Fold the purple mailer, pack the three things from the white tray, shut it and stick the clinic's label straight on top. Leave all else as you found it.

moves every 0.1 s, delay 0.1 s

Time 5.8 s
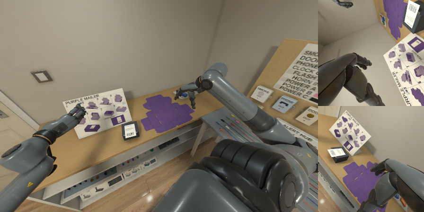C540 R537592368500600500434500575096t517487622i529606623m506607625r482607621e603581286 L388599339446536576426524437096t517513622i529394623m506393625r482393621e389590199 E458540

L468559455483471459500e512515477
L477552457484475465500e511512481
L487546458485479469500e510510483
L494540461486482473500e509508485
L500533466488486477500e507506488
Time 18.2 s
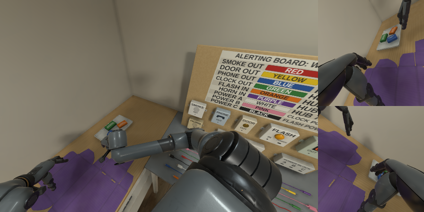C540 R431647326498600501419498559096t517487622i529606623m506607625r482607621e542608319 L376648297498599510520510403096t517513622i529394623m506393625r482393621e399600180 E458540

B499501570
B499501564
B499501556
B499501547
R502500501 B499501536
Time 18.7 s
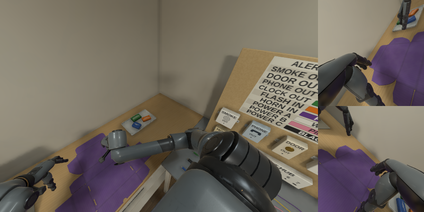C540 R431647326498600501419498559096t517487622i529606623m506607625r482607621e542608319 L376647297498599510521510403096t517513622i529394623m506393625r482393621e398600180 E458540

L501500501 B499501525
B500501514
R501499501 L502500502
hold
hold
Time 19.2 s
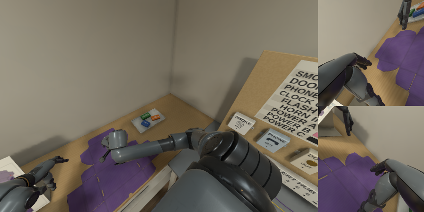C540 R431647327498600501419498559096t517487622i529606623m506607625r482607621e542608319 L376647297498599510521511403096t517513622i529394623m506393625r482393621e398600181 E458540

hold
hold
hold
hold
B500500500 E507502
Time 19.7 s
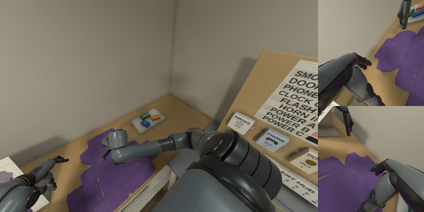C540 R431647327498600501419498559096t517487622i529606623m506607625r482607621e542608319 L376647298498599510521510403096t517513622i529394623m506393625r482393621e398600181 E458540

E529510
E561521
E594533
E615540
E620542
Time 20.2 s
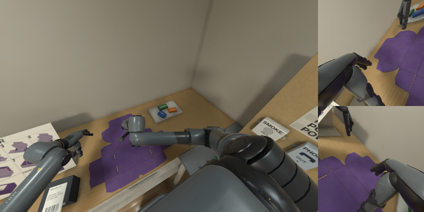C546 R460645342498600502438498578096t517487622i529606623m506607625r482607621e565606305 L399645329501599510494510401096t517513622i529394623m506393625r482393621e389598211 E473546

E606537
E576526
hold
hold
hold
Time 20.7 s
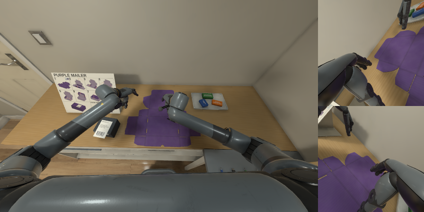C555 R514642350499600502479498598096t517487622i529606623m506607625r482607621e591602270 L453642365505599509451510414096t517513622i529394623m506393625r482393621e392595263 E499555

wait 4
Lm500501500
Lm500515500r501508501
Lm500547486r503537497
Li500501500m500555466r505562472
Lm500542454r504554451
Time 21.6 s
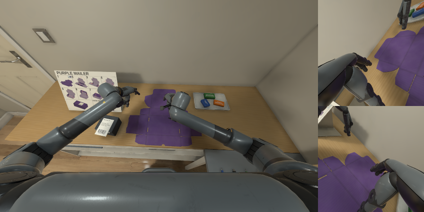C555 R515642350499600502480498598096t517487622i529606623m506607625r482607621e592602269 L455642365505599509450510414093t517513622i529394623m506413623r483406622e392595264 E500555

Lm500519465r502528455
Lm500506483r500506475
Lm500502494r500501492
Lr500500495
Rm500499500 Lr500500496
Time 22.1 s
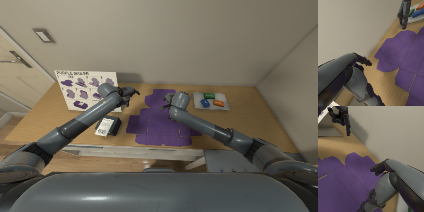C555 R515642350499600502480498598096t517487622i529606623m506607625r482607621e592602269 L455642365505599509450510414071t517513622i529395624m506456576r487460571e392595264 E500555

Rm500485500r501492501
Rm500453486r503463497
Ri500499500m500445466r505438472
Rm500458454r504446451
Rm500481465r502472455
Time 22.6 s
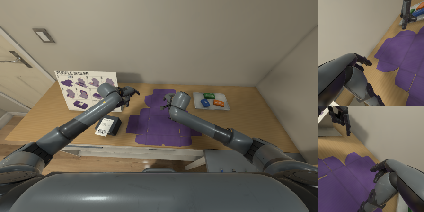C555 R515642350499600502480498598080t517487622i529606624m506562611r485568616e592602269 L455642365505599509450510414071t517513622i529395624m506457575r487460567e393595264 E500555

Rm500494483r500494475
Rm500498494r500499492
Rr500500495
R502506499t500505501i499491501r500501496 L502505500t500495502i499510502
R506518497500501500500 L505514500500501500500t500489502i499516500
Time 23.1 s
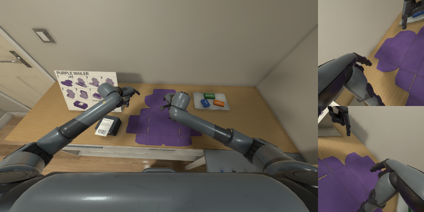C555 R515642350499600502480498598071t517487622i529605624m506544575r487540570e592602269 L455642365505599509450510414071t517513622i529395624m506457575r487460567e393595264 E500555

R511531494500502500500r500500499 L509524500i499515498
R514542493500502500500t500505501 L513532501500501500500t500490500i499512492
R514545493500502500500 L515538500500502500500t500491496i499511486
R512543493500502500500 L514539501t500489491i499509488
R508537495t500502500e498505490 L512534501500502500500t500488485i500503493
